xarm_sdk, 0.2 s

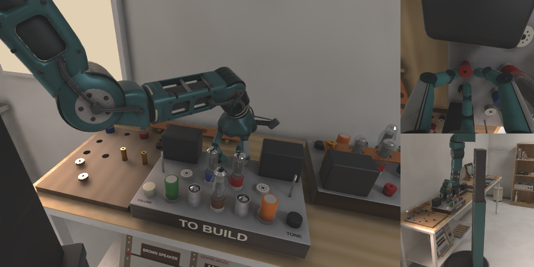R 254 -415 88, 1 -1 -100, -65 76 -1, 31, tips 0 -24 153, 21 12 153, -20 12 153. Base. Camera -251 -203 497, 83 -19 -52, -21 -98 2
arm.set_servo_cartesian([254.2, -415.3, 87.6, -179.5, 0.0, -139.6])
arm.set_gripper_position(177)
arm.move_thumb(0.0, -23.7, 152.6)
arm.move_index(20.8, 12.0, 152.7)
arm.move_middle(-20.3, 11.7, 152.8)
base.move(0.0, 0.0, 0.0)

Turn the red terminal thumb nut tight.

arm.set_servo_cartesian([237.5, -430.5, 87.5, -179.7, 0.0, -139.6])
arm.set_gripper_position(175)
arm.move_thumb(0.0, -23.6, 152.6)
arm.move_index(19.7, 11.7, 152.5)
arm.move_middle(-19.9, 12.1, 152.8)
base.move(0.1, 0.0, 0.0)
